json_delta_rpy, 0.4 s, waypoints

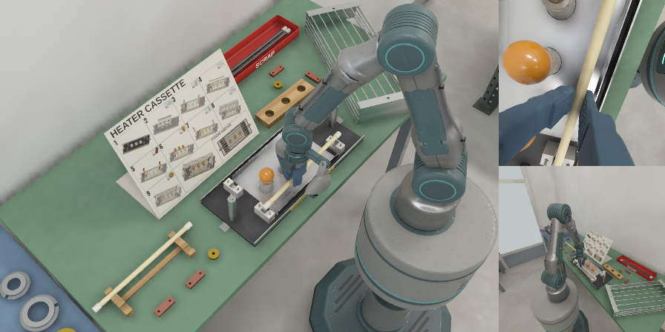R 346 153 55, 0 -5 -100, -100 -1 0, 12. Base. Camera -171 858 1347, 41 -41 -82, -72 -69 -2

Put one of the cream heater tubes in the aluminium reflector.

{"arm": {"position": {"x": -0.4, "y": 7.8, "z": -18.8}, "rotation": {"roll": -0.1, "pitch": 0.0, "yaw": 0.0}, "grip": 0.09}, "base": {"forward": 0.1, "left": 0.1, "turn_left": 0.0}}
